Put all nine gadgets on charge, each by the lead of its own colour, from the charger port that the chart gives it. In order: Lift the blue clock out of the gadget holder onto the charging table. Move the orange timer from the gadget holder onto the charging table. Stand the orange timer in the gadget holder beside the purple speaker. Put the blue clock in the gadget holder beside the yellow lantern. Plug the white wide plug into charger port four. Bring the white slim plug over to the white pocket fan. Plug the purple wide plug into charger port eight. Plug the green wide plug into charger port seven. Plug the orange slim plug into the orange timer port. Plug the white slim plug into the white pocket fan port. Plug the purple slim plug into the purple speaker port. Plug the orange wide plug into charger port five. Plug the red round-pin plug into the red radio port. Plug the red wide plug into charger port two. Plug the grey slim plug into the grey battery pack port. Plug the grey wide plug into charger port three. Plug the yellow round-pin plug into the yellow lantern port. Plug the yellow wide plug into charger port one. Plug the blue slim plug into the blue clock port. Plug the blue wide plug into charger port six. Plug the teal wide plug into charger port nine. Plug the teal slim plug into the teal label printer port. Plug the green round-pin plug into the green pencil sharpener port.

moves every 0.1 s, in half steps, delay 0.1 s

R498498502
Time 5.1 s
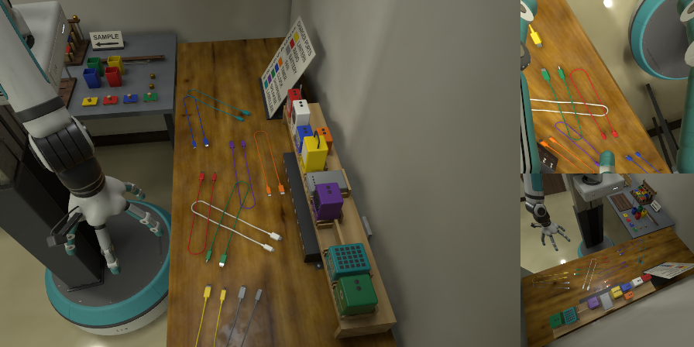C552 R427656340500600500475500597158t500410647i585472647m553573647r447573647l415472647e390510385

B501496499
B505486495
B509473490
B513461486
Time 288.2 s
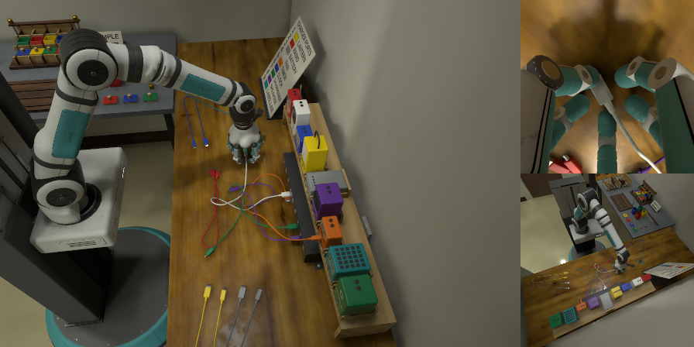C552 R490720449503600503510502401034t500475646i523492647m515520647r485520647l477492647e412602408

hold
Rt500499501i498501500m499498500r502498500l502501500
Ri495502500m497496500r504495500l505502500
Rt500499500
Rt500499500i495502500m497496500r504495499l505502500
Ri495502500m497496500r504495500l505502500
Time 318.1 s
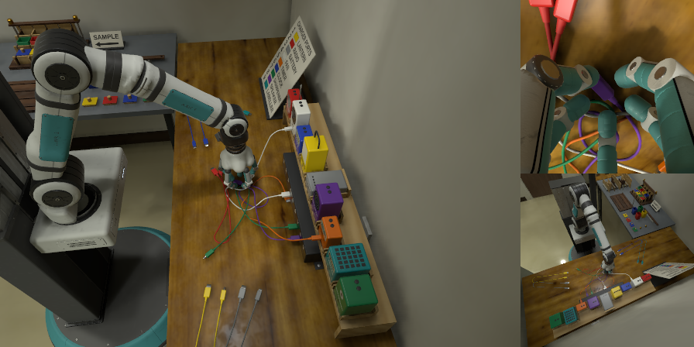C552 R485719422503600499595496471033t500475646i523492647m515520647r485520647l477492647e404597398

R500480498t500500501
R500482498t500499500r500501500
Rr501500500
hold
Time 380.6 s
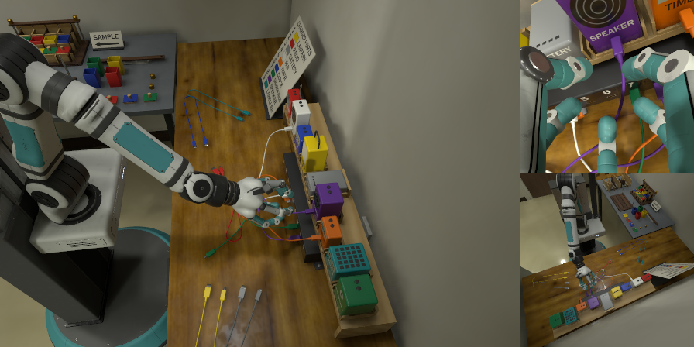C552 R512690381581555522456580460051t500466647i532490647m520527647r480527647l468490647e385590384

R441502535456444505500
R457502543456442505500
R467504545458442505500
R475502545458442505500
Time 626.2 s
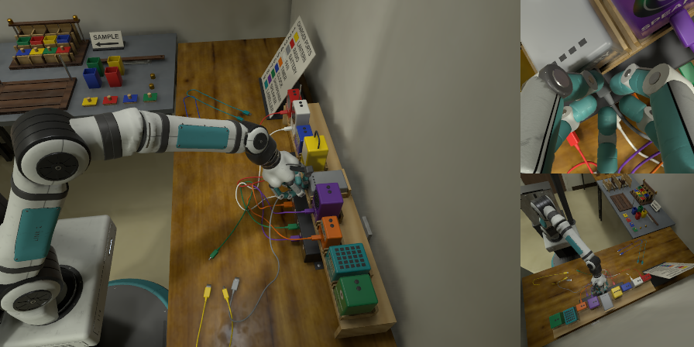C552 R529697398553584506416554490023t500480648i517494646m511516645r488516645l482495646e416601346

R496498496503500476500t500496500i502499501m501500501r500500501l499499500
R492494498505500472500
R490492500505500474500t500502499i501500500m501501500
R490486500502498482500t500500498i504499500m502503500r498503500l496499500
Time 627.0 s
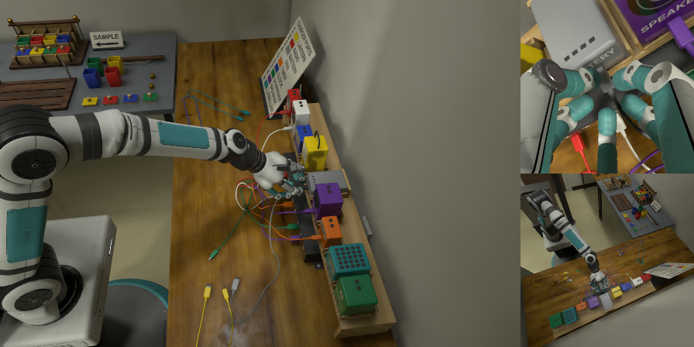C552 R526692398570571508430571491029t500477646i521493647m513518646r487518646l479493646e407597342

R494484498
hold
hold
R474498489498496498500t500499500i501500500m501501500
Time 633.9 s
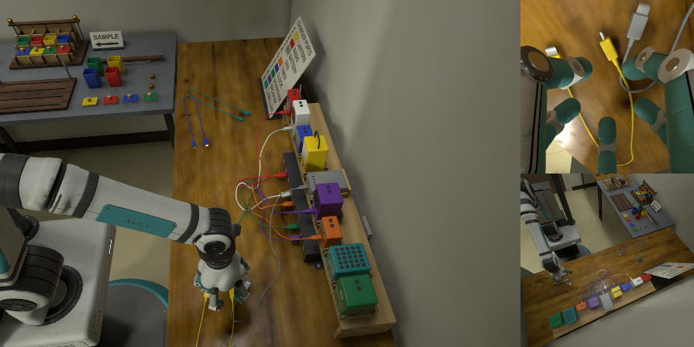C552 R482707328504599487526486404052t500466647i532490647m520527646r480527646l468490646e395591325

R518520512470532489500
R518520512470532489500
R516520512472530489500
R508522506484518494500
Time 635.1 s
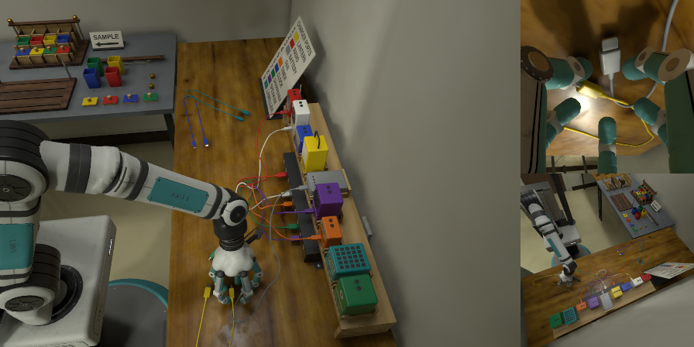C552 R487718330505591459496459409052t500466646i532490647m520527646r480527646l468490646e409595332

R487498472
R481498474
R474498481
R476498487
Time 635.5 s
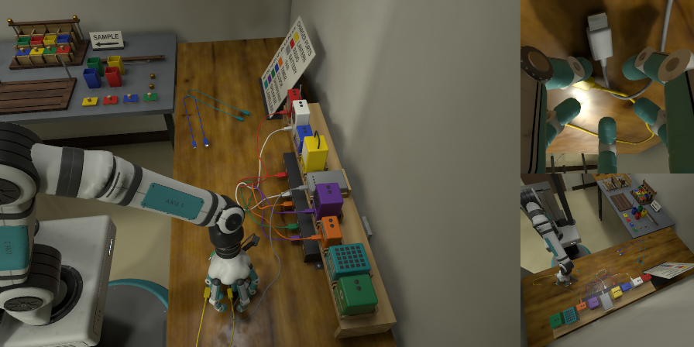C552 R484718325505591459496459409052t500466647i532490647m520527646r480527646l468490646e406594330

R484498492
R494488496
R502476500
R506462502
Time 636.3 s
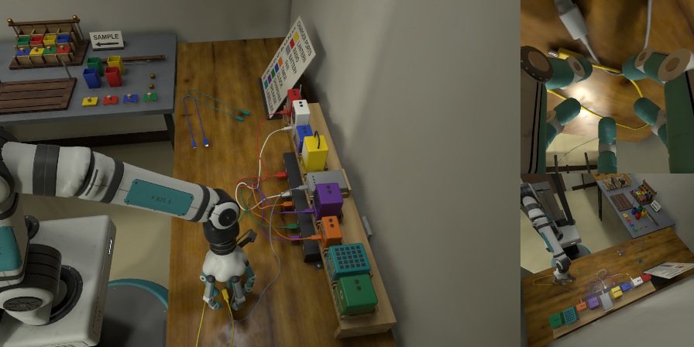C552 R484709326503593464489464407052t500466647i532490647m520527646r480527646l468490646e401592328

R518490510524536499500
R518490510524534499500
R518490510524534497500
R518490512524536497500
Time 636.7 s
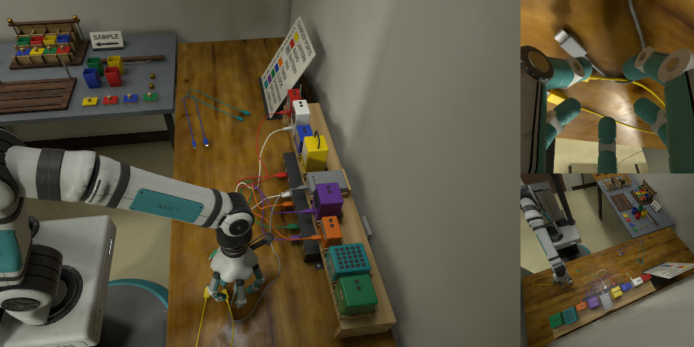C552 R488707329497598480463481409052t500466647i532490647m520527646r480527646l468490646e404593327

R514492510522534497500
R508494504514520498500
hold
hold
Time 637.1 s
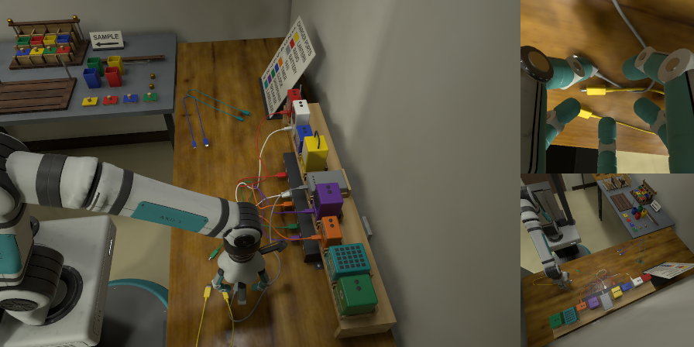C552 R491706331496600494446493416052t500466647i532490647m520527646r480527646l468490646e405593326

hold
R486512498492500504500
R472526495482500510500
R466532493478500513500
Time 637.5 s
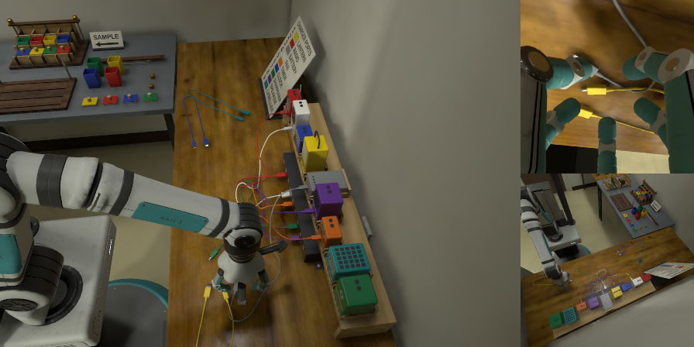C552 R489708331494599490446488416052t500466647i532490647m520527646r480527646l468490646e406594327

R468532493480500513500
R480528495488500508500
R492522498
R498516500
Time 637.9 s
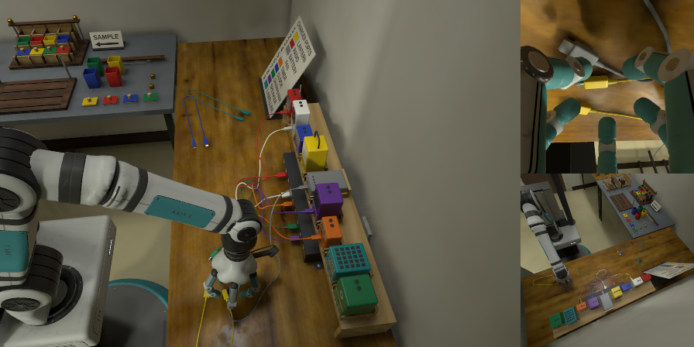C552 R484715330486597478448474419052t500466647i532490647m520527646r480527646l468490646e410596329

R500512500
R500506498
R498504498
R500502506500494500500
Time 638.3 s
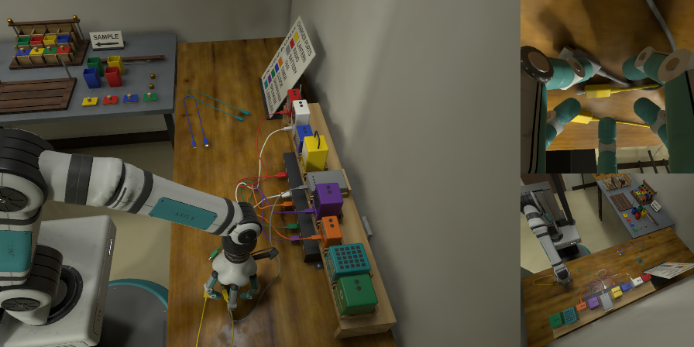C552 R484717330486597478448474419051t500467646i532490647m520527646r480527646l468490646e411596329

R504502516500488502500
R509502528500482502500
R515500538500478500500t500496501
R517500542500474500500
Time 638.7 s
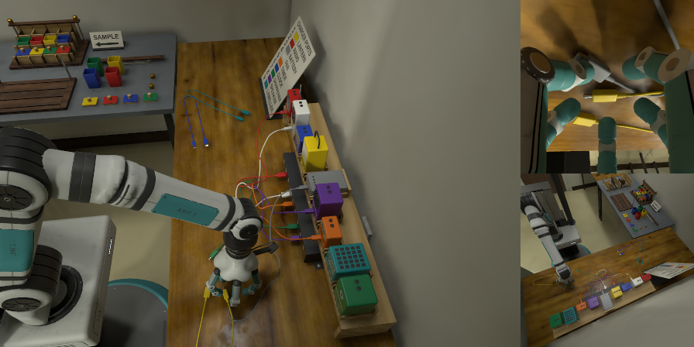C552 R486717335488597477456474414051t500467646i532490647m520527646r480527646l468490646e413597331

R517498540500474500500t500499500
R513498532500480500500t500501500
R507498522502486500500
R504492510
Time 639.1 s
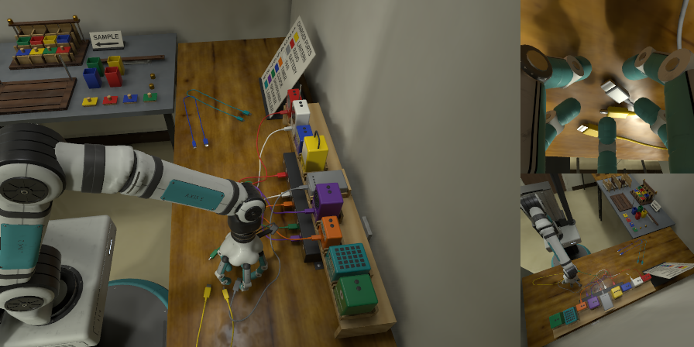C552 R489717343492596475472473408052t500466646i532490647m520527646r480527646l468490646e415598334

R502484502500498498500
R500474500
R498466500502500500500
R500466504512500496500
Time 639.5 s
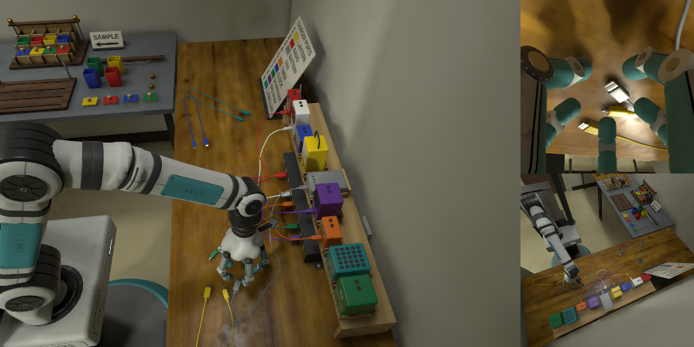C552 R490713344493597475473474407052t500466646i532490647m520527646r480527646l468490646e412597334

R502470506520500495500
R502472508524500493500
R502472510522500493500
R500482504514500496500
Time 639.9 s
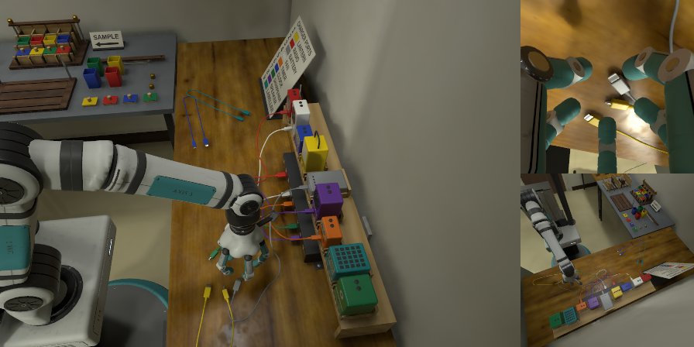C552 R491706347498600491473491404052t500466646i532490647m520527646r480527646l468490646e406594330

R498494500
hold
hold
R494518484504502498500t500501500i498501500m499499500r501499500l501500500
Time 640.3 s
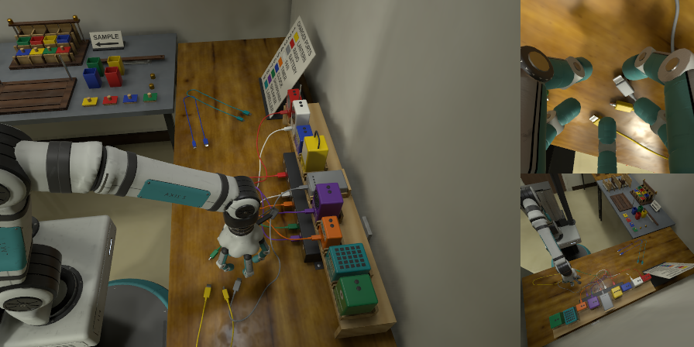C552 R491706347498600493473493404052t500466646i532490647m520527646r480527646l468490646e405594329

R491536470508502498500i499500500m500499500
R489544464510502498500t500503499i495502499m497496499r503496499l505501499
R489542466508500496500t500501500i499500500m500499500r500499500l501500500
R493536478i499500500
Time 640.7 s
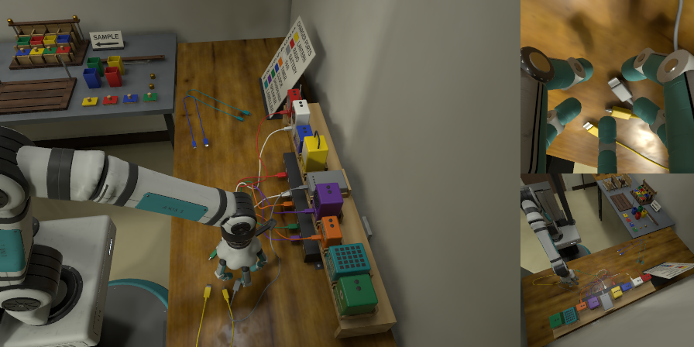C552 R489715341500600499472499404046t500468646i529491646m518525646r482525646l470490646e406594327

R496528492t500502500i496501499m498497499r502497499l503501499
R498520500t500500501i499500500m499500500r500500501l500500501
R498516500t500501500i498501500m499499500r501499500l502500500
R498510498t500503499i496501499m498497499r502497499l503501499
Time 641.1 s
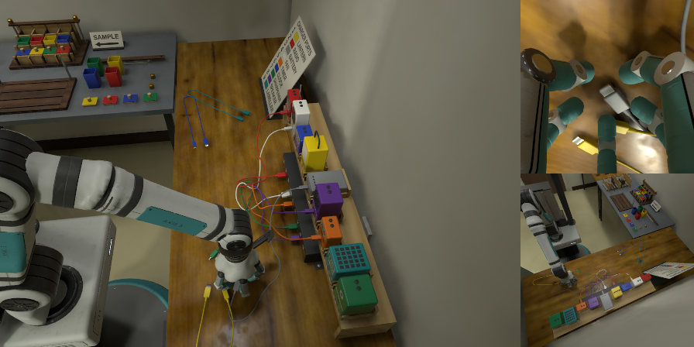C552 R489720340500600500472500404045t500469647i528491646m518524646r482524646l471491646e409595328

R498506498t500501500i501500500m500500501r500501500l501500500
Rr500501501l499500501
Ri503499501r499502501
Rt500502500i497501500m499498500r501498500l502501500
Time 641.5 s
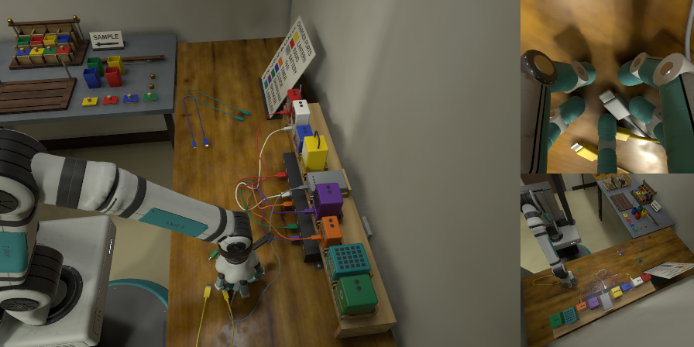C552 R489721340500600500472500404043t500471646i528491646m517524646r483524646l472491646e409595328

Rt500504500m497496500r503496500l504501500
Ri496501500
Rt500504500i496501500m497496500r503496500l504501500
Rt500504500i496501500m497496500r503496500l504502500
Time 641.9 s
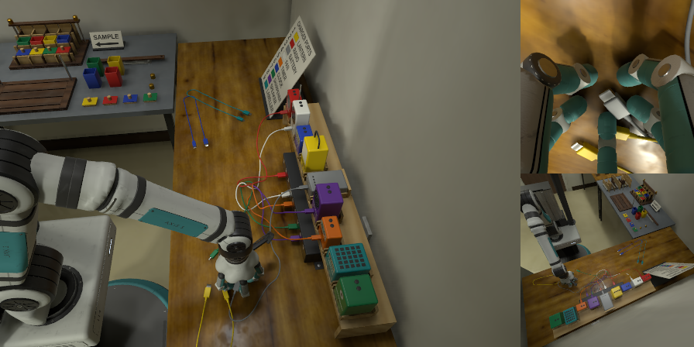C552 R488721340500600500472500404036t500474646i525492646m515521647r485521647l475492646e409595328

Rt500504500i496501500m500501500r500501500l504502500
Rt500504500i496501500m500501500r500501500l504502500
Rt500504500i496501500l504501500
Rt500504500i496502500l504501500
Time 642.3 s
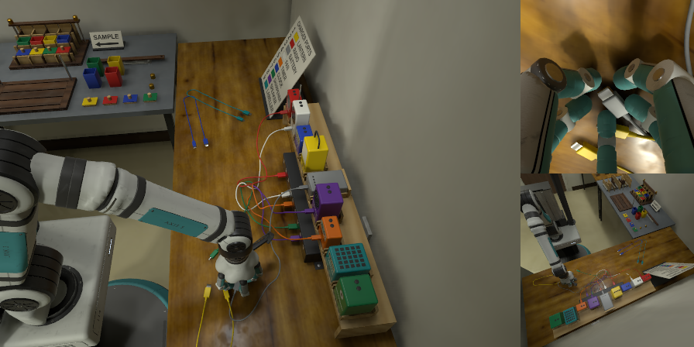C552 R488721340500600499472499404031t500480646i520493646m515520647r485520647l480494646e409595328

Rt500504500i496502500l504501500
Rt500504500i496502500l504501500
Rt500504500i495501500l504501500
Rt500504500i495501500l504501500
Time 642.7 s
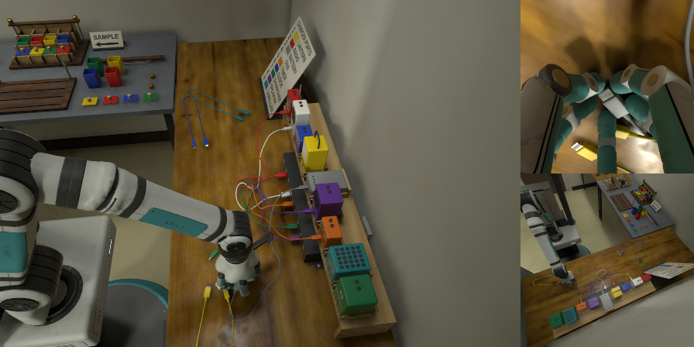C552 R489721340500600499472500404028t500484646i516495647m515520647r485520647l484495646e409595328

Rt500504500i495501500l504501500
Rt500504500i495502500l505502500
Rt500505500i499500500l505502500
R498502498t500505500l500500499
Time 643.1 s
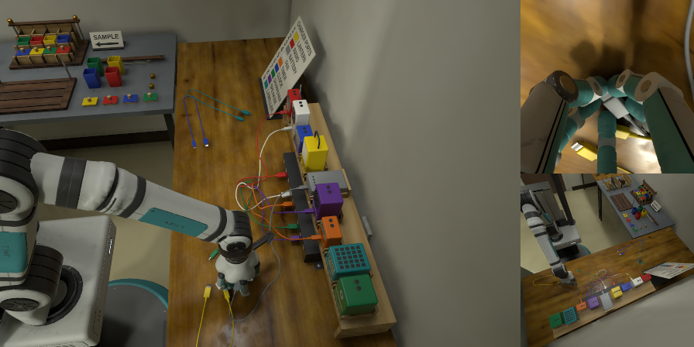C552 R489721340500600500472500404026t500488647i512496647m515521647r484521647l487496647e409595328

Rt500501499i497501498m499499499r501499499l503500498
Rt500503497i492502496m496495497r504495497l506502496
Ri493501497r504495498
Rm497496498r503497498
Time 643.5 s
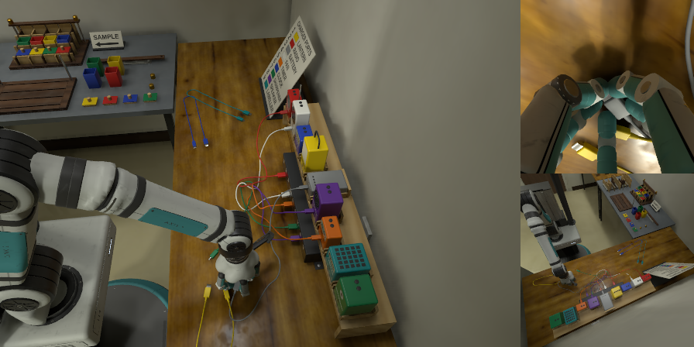C552 R489721340500600500472500404022t500490646i511497647m514518646r485519646l488497646e409595328

Rm497498499r503498499l506500498
Rr503499499
hold
Rm497499499l506500497
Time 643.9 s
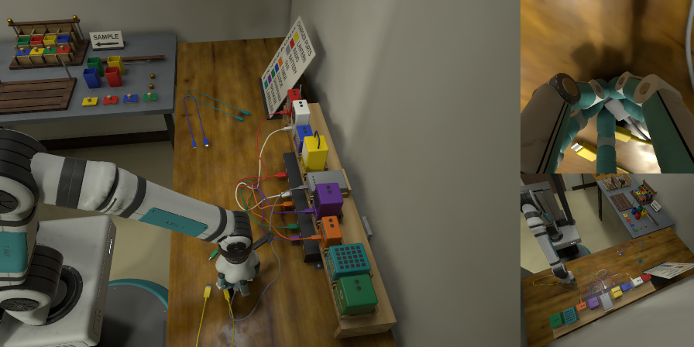C552 R489721340500600500472500404022t500490646i511497647m514518646r485518646l488497647e409595328

Rm497498499r503498499l506501497
hold
hold
hold
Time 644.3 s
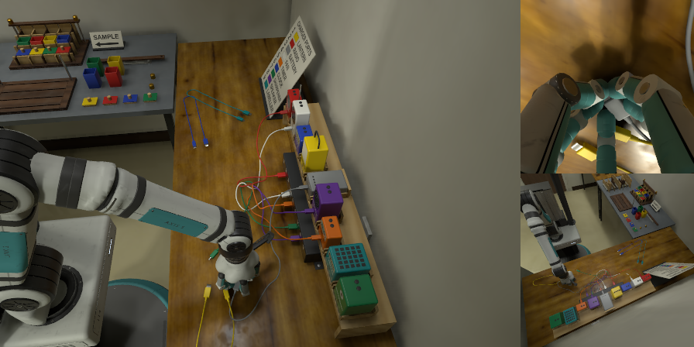C552 R489721340500600500472500404021t500490646i511497647m514518646r485518646l489497647e409595328

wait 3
R498498498t500503499i493501497m496497499r503497499l507501497
R500496502i493501496m496497498r504497498
R502496510
R504496518t500503498
R509496526
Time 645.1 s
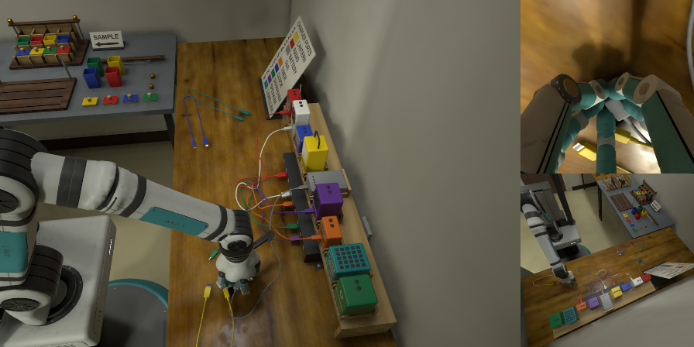C552 R489721342500600499472500404020t500491646i510498646m514517646r486518646l489498647e410595328

R513496534
R513498540i494501497
R513498542
R513498538
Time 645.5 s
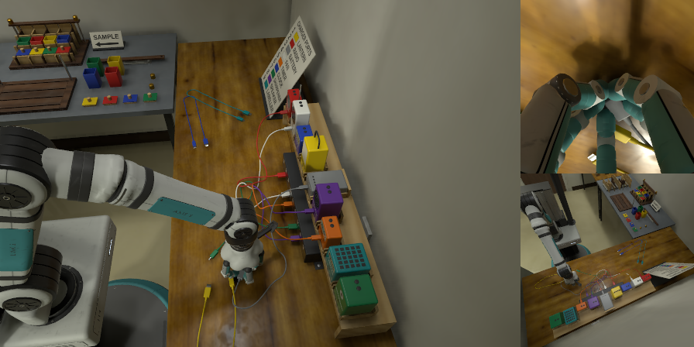C552 R492720351500600499472499404020t500491646i510498646m514517646r486517646l490498646e413597331

R511498532t500502499i495500498m497499499r502499499l505500497
R505500522
R504500512l504500498
R500500504502500500500
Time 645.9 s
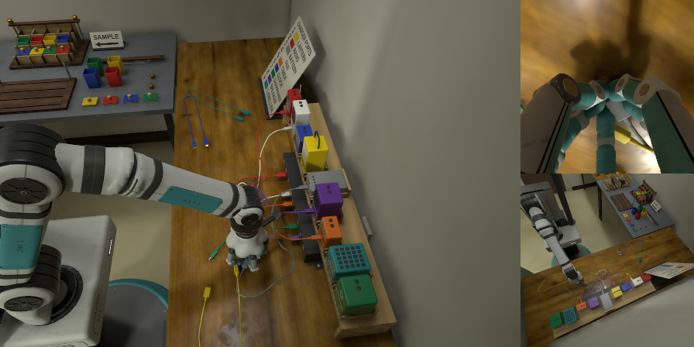C552 R494720356500600499472499404020t500491646i510499646m514517646r485518646l490498646e415598333

hold
hold
Rt500501499i496500498
hold
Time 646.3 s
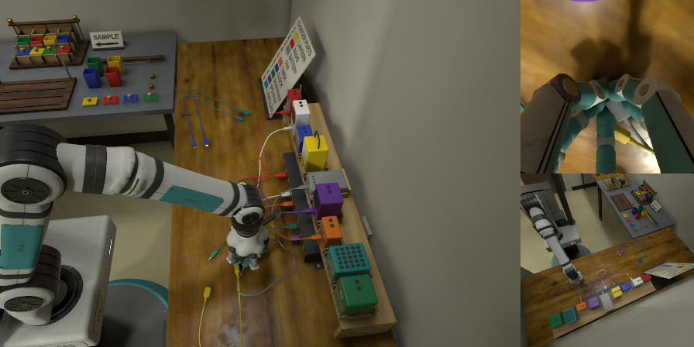C552 R494720357500600500472500404021t500490645i510499646m514517646r485518646l490498646e415598333

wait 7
Ri497500498
hold
hold
hold
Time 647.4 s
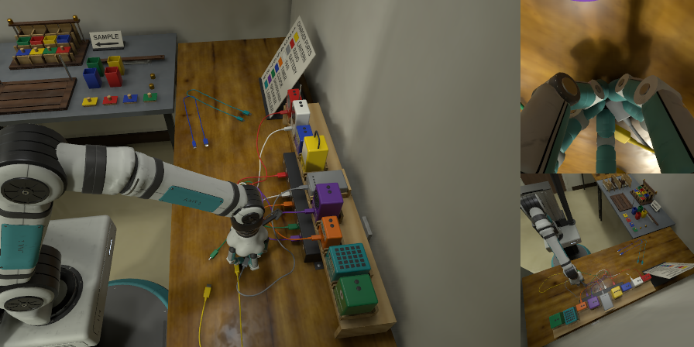C552 R494720357500600500472500404021t500490645i510499646m514517646r485518646l490498646e415598333

hold
R500494498
R500488498l504501498
R498476492508500496500
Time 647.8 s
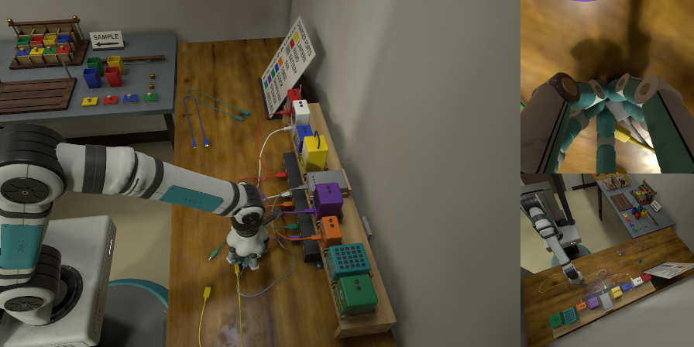C552 R494719357500600501472501404021t500490645i510499646m514517646r485518646l490498646e414598333

R496466486516500494500
R496460482520500495500
R496458482522500495500
R496460482520500495500
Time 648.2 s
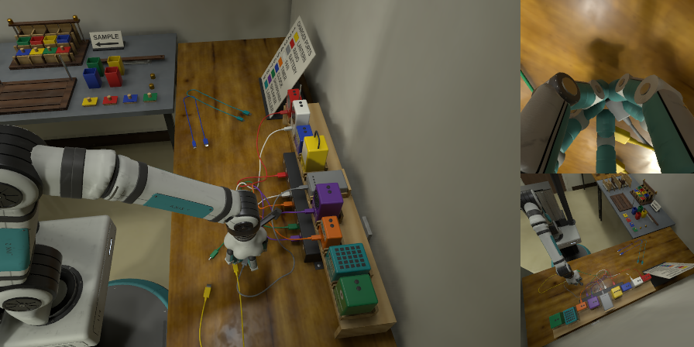C552 R494712354504599514472515405021t500490645i510499646m514517646r485518646l490498646e407594328

R496460484520500495500
R496460484520500495500
R496460482520500495500
R496460482520500495500
